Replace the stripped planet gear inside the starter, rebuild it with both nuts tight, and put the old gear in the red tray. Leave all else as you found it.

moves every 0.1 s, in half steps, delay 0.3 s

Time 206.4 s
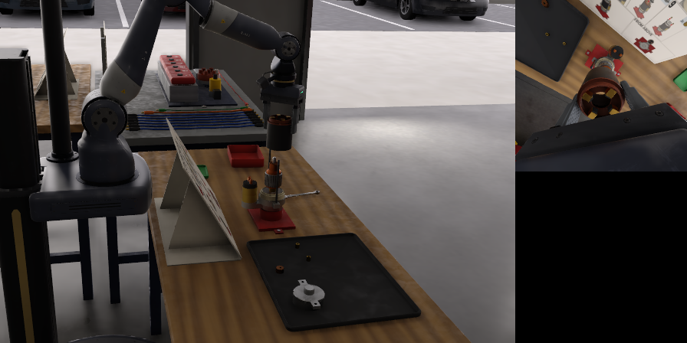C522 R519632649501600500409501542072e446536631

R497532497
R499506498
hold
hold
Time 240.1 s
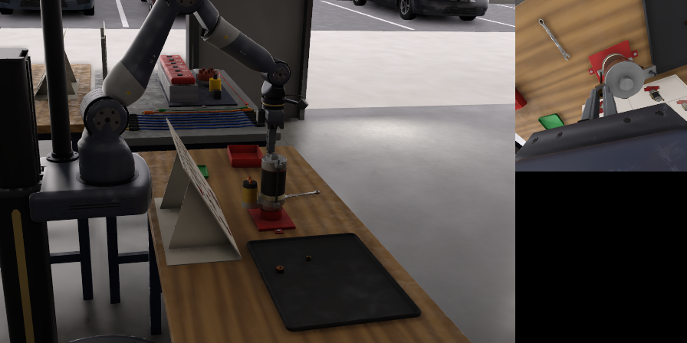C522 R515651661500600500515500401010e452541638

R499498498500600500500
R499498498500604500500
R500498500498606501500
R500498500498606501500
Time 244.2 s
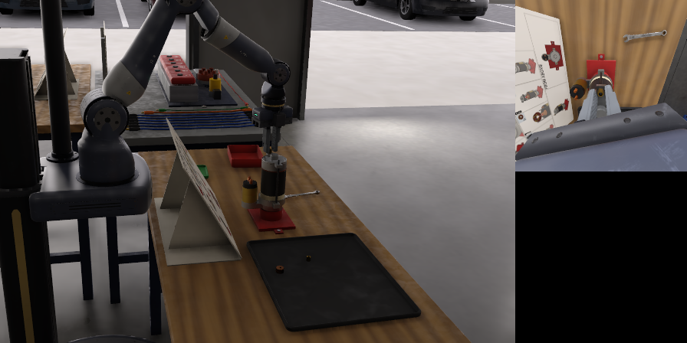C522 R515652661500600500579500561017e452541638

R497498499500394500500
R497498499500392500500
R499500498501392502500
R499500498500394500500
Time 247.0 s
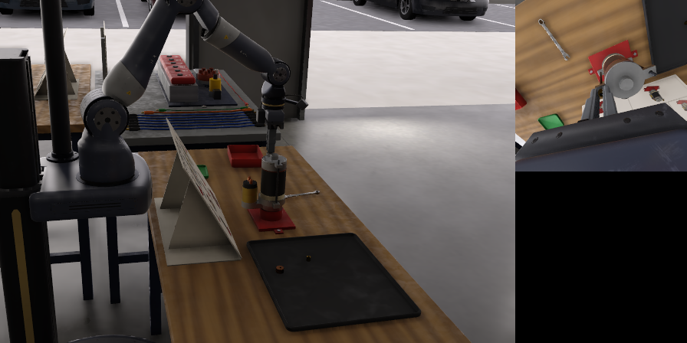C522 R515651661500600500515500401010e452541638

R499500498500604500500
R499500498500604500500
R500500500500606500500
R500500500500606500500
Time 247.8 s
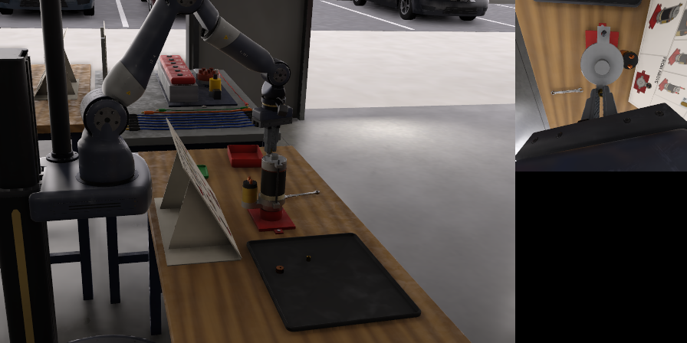C522 R515652661500600500411500454009e452541638

R500500500500606500500
R501500502500606500500
R503500501500608500500
R503500501500606500500
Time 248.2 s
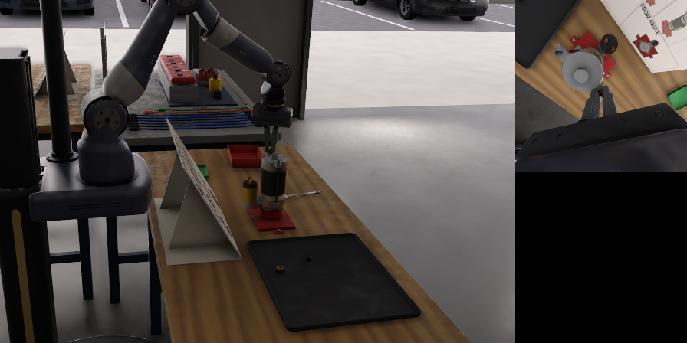C522 R515652661500600500405500531009e452541638

R502500499499606498500
R502500499499606498500
R502500499500606500500
R502500499500606500500
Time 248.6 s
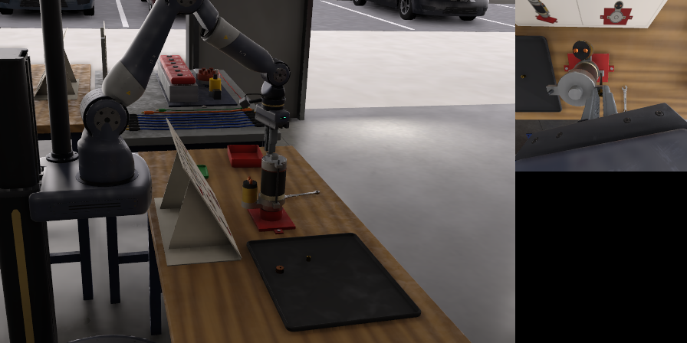C522 R514652661500600500457500590009e452541638

R502500499499606498500
R502500499499604498500
R502500499499606498500
R502500499498608501500
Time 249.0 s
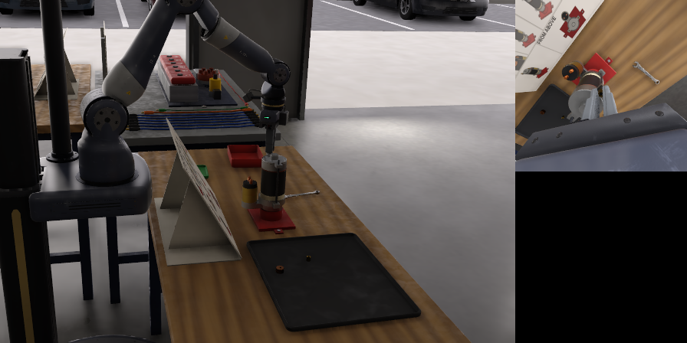C522 R514652661500600500536500593009e452541638

R501500497498606501500
R501500497499606498500
R501500497499604498500
R501500497499598498500
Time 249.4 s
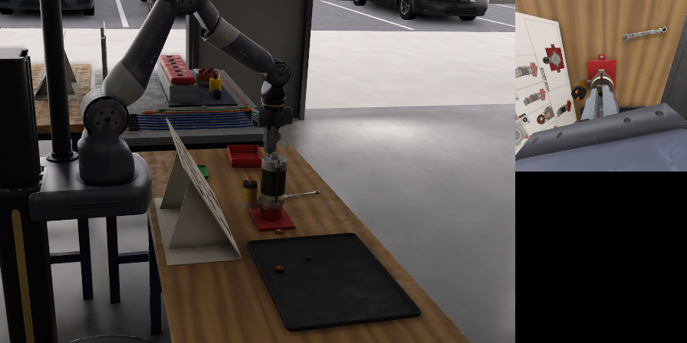C522 R515652661499600500592501539009e453541638

R501500497498562501500
R501500497500524500510
R501500497500504500508
hold
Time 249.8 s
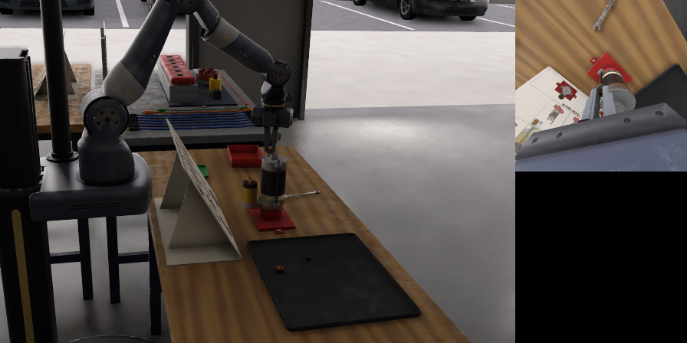C522 R515652661500600500595500467009e452541638

hold
hold
hold
R497498499500456500500
R497498499502410499500
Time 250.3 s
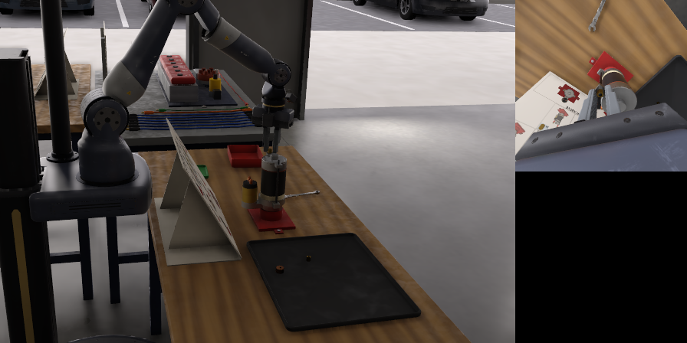C522 R515652661500600500593500463017e453541638

R499498498502394499500
R499498498500394500500
R499498498500394500500
R499500498502394499500
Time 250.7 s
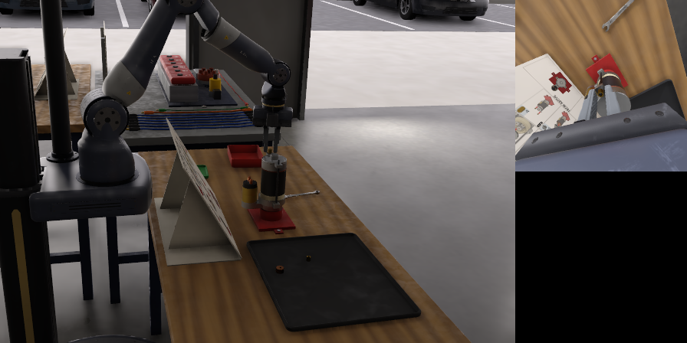C522 R515652661500600500600500505017e453541638

R499500498502392499500
R497498499500394500500
R497498499500394500500
R499500498501392502500
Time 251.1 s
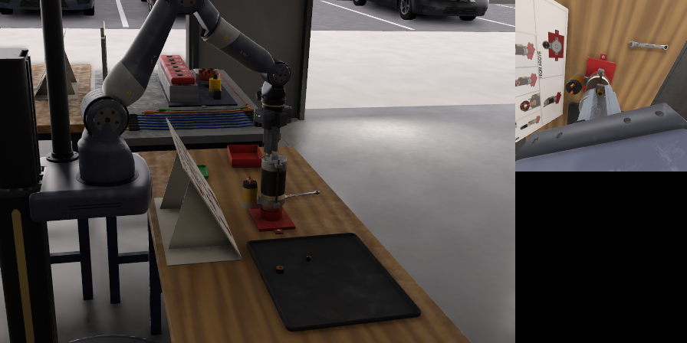C522 R515652661500600500566500575017e452541638

R499500498501394502500
R499498498502394499500
R497498499502394499500
R497498499500396500500
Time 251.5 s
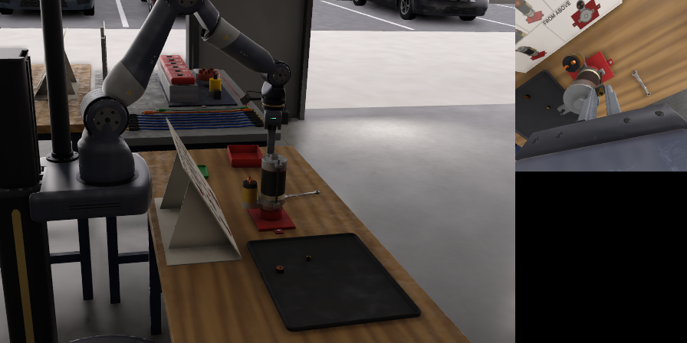C522 R515652661500600500500500600017e453541638

R499500498500394500500
R499500498502394499500
R499498498502394499500
R499498498500394500500
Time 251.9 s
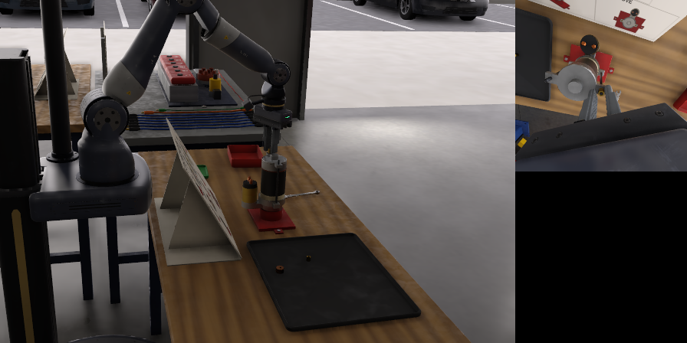C522 R515652661500600500422500562017e452541638

R499498498500394500500
R497500499500394500500
R497498499502394499500
R498498501502392499500
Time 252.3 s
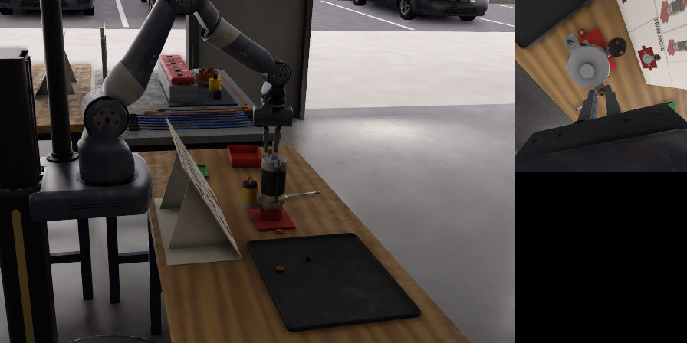C522 R515652661500600500401500487017e452541638

R499498498500394500500
R499500498500394500500
R499500498502394499500
R499498498502400499500
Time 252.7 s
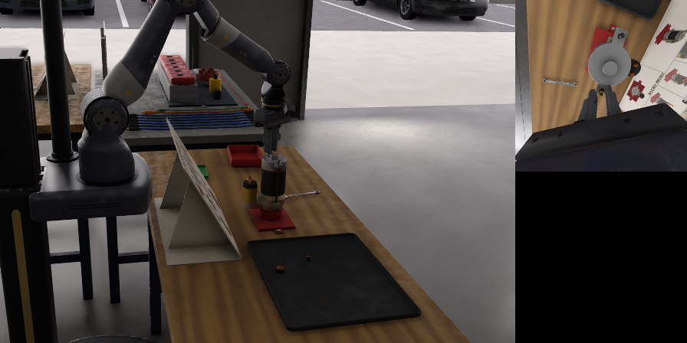C522 R515652661500600500441500419017e452541638

R499498498500438500500
hold
hold
R497498499500500500500
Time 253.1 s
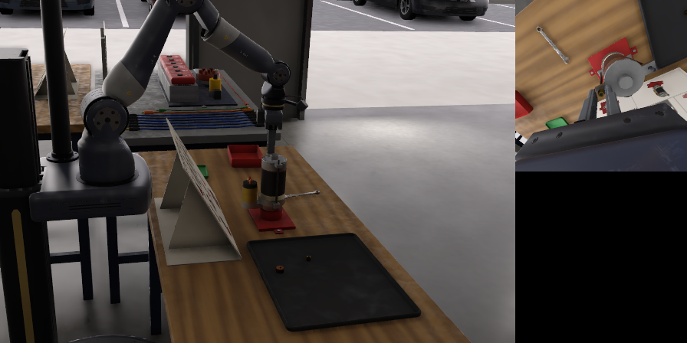C522 R515652661500600500511500401017e452541638

R497498499500500500483
hold
R499500498
hold
R499500498500508500500
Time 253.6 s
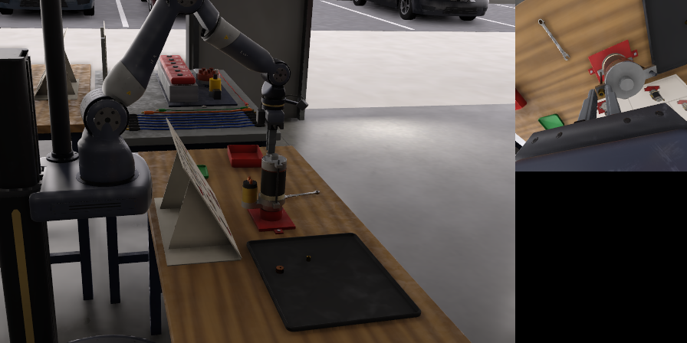C522 R515652661500600500515500401014e452541638

R499500498500544500500
R499500498500584500500
R499500498500602500500
R500500500500606500500
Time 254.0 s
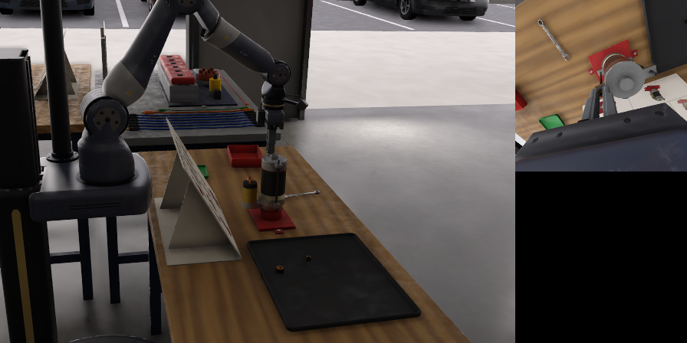C522 R515652661500600500512500401009e453541638

R500500500500606500500
R500500500498608501500
R500500500498606501500
R500500500499606498500
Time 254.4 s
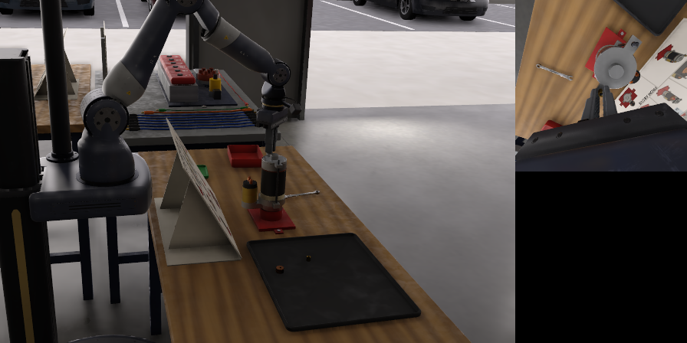C522 R515652661500600500445500416009e453541638

R500500500499604498500
R500500500500608500500
R500500500500608500500
R500500500500606500500
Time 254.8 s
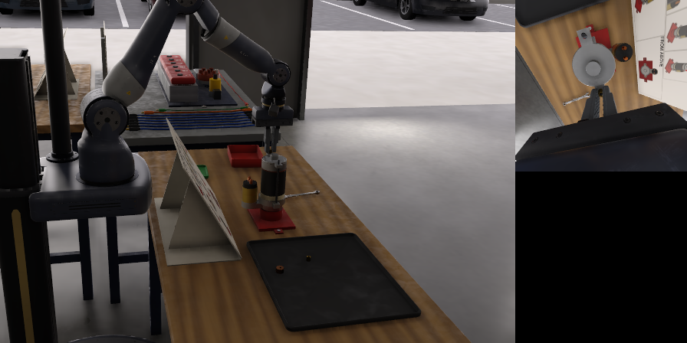C522 R515652661500600500402500482009e452541638

R502500499500606500500
R502500499500606500500
R502500499500606500500
R502500499500606500500
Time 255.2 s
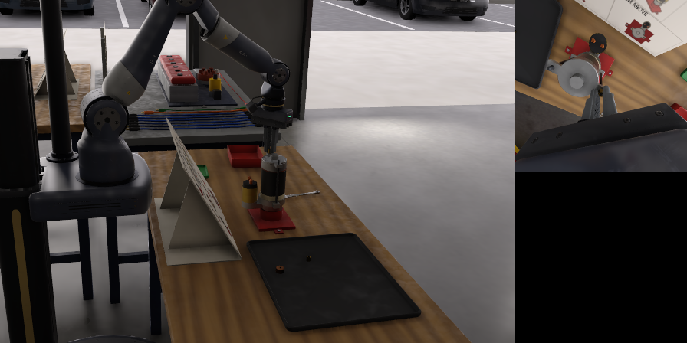C522 R515652661500600500419500559009e452541638

R502500499498606501500
R502500499497606499500
R502500499499608498500
R502500499499608498500
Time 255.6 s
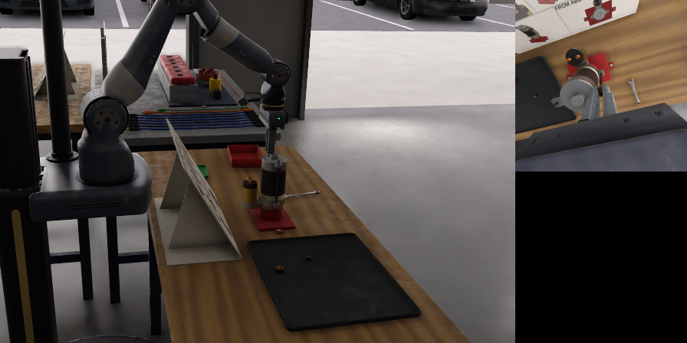C522 R514652661500600500476500597009e452541638

R502500499500606500500
R502500499500606500500
R501500497499606498500
R501500497497608499500
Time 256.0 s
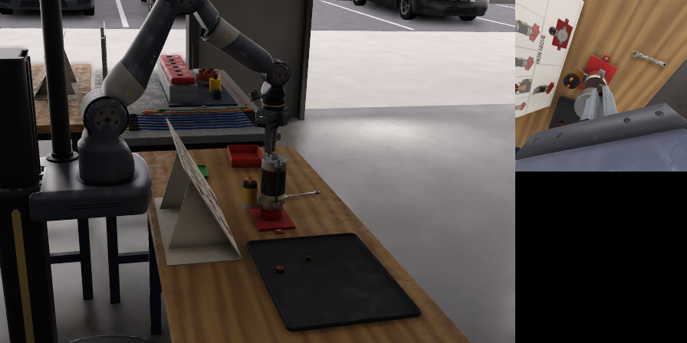C522 R514652661500600500562500578009e452541638

R501500497498606501500
R501500497500598500500
R501500497500562500500
R501500497500520500510
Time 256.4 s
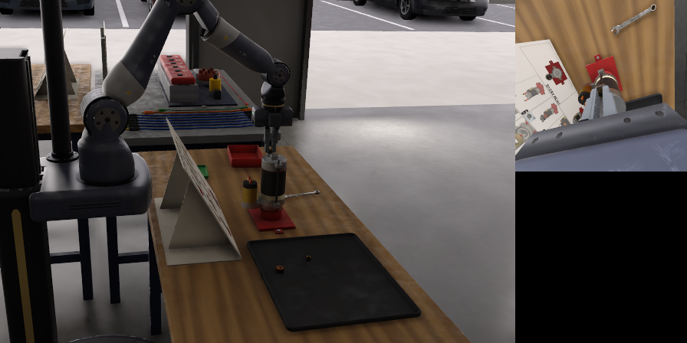C522 R515652661500600500600500509009e452541638

R501500497500504500508
hold
hold
hold
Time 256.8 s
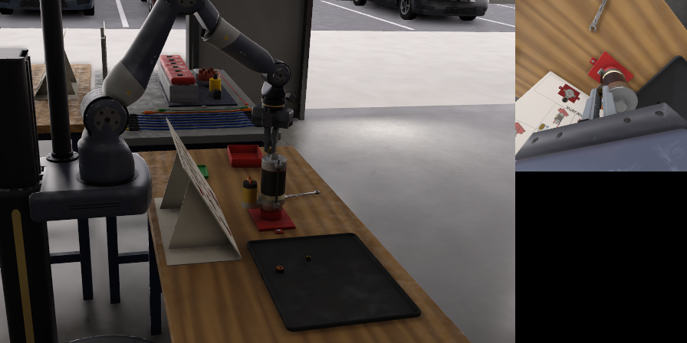C522 R515652661500600500593500463009e453541638

hold
R497498499500456500500
R497498499500414500500
R499498498502400499500
R499498498502400499500
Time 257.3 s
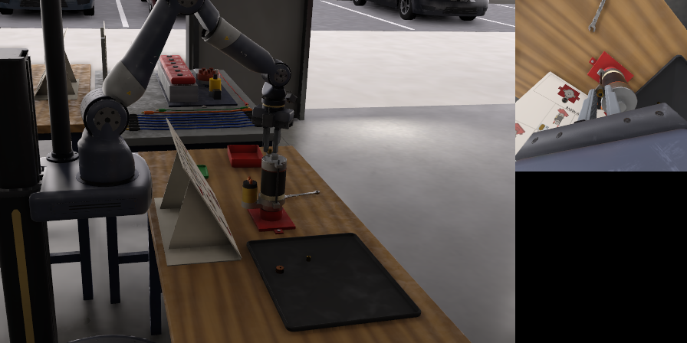C522 R515652661500600500594500467017e453541638

R499498498500400500500
R497500499500400500500
R497500499502400499500
R499498498502400499500
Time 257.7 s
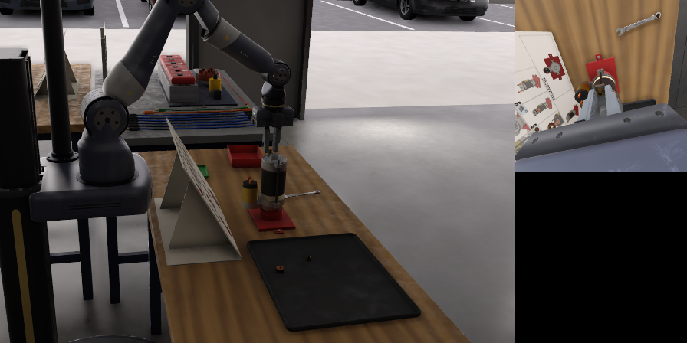C522 R515652661500600500592500540017e453541638

R499498498500400500500
R499500498500400500500
R500500500500398500500
R499498498501398502500
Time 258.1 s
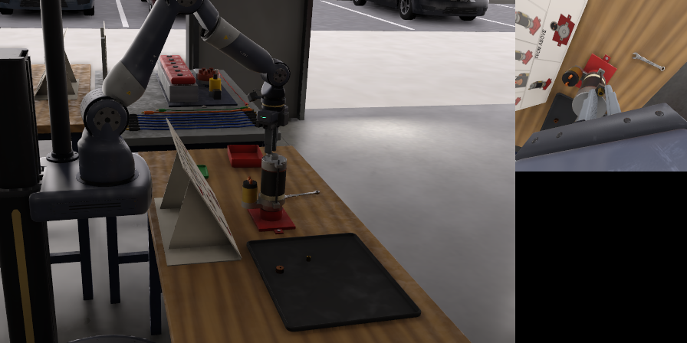C522 R515652661500600500539500592017e452541638

R497498499503398501500
R497498499502398499500
R499498498500400500500
R499500498500400500500
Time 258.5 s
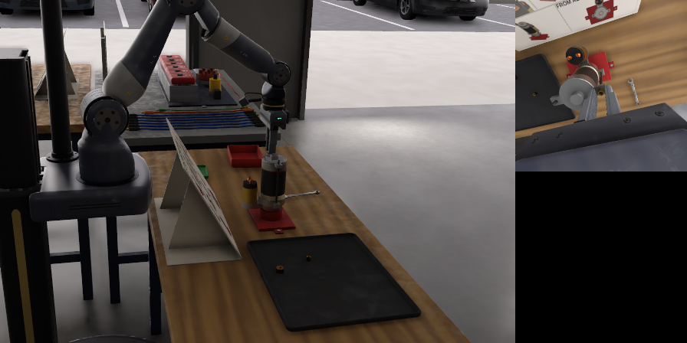C522 R515652661500600500465500594017e453541638

R499500498502400499500
R497498499502400499500
R497498499500400500500
R499500498500400500500
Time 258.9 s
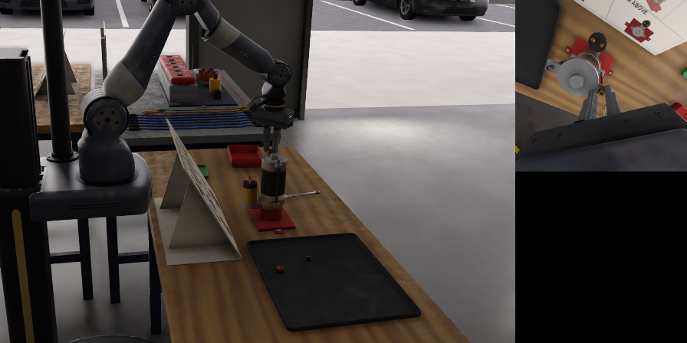C522 R515652661500600500410500543017e453541638

R499500498502400499500
R499498498502406499500
R499498498500440500500
hold
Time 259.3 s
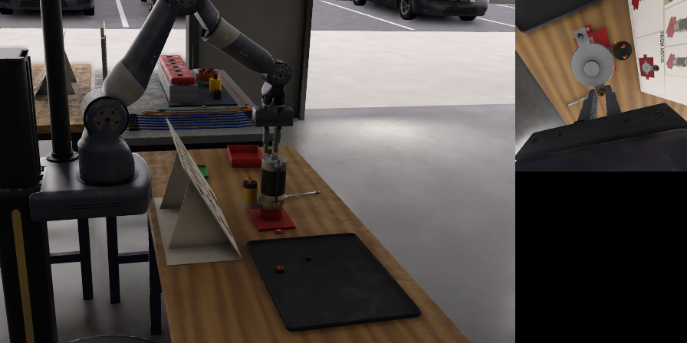C522 R515652661500600500405500470017e453541638

hold
hold
R497498499500500500483
hold
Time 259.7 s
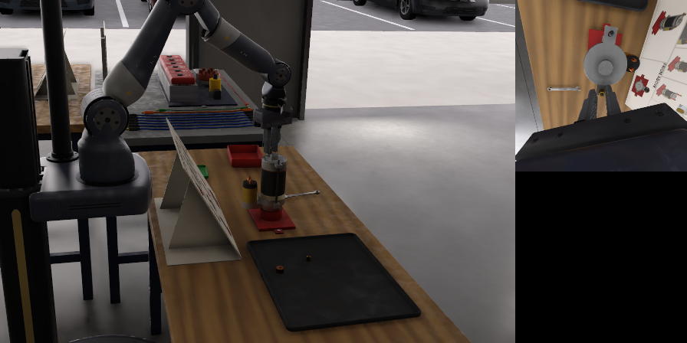C522 R515652661500600500422500438017e453541638

hold
hold
hold
hold
R500498500500524500500
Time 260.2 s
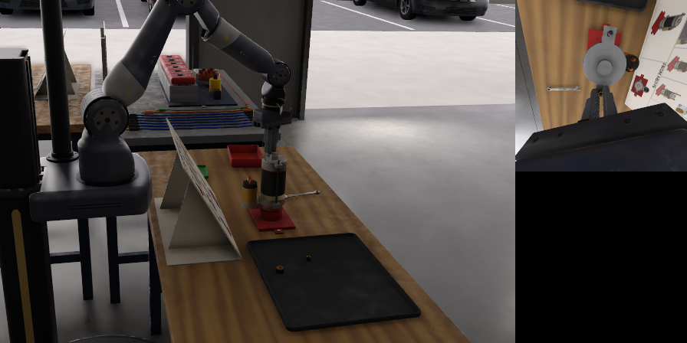C522 R515652661499600500422499438009e453541638

R500498500500568500500
R500498500499596498500
R500498500499604498500
R500498500500606500500
R500498500500608500500
